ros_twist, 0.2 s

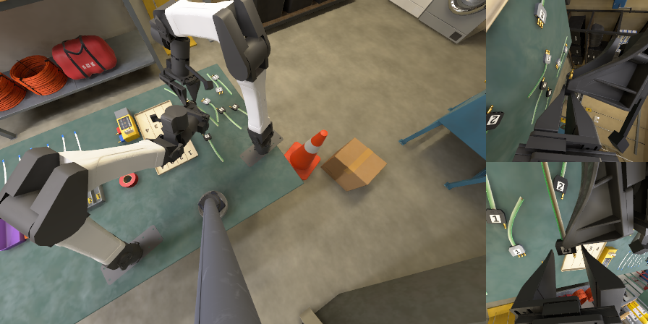R 352 -177 122, -1 38 -92, -29 88 37, 49. L 333 -172 117, 51 -78 -35, 9 -35 93, 8. Camera -118 -37 619, 27 -24 -93, -66 -75 0

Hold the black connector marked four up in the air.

right_twist: {linear: {x: 0.004, y: -0.002, z: 0.005}, angular: {x: 0.00, y: 0.00, z: 0.00}}
right_gripper: {position: 0.049}
left_twist: {linear: {x: 0.000, y: 0.000, z: 0.000}, angular: {x: 0.00, y: 0.00, z: 0.00}}
left_gripper: {position: 0.000}
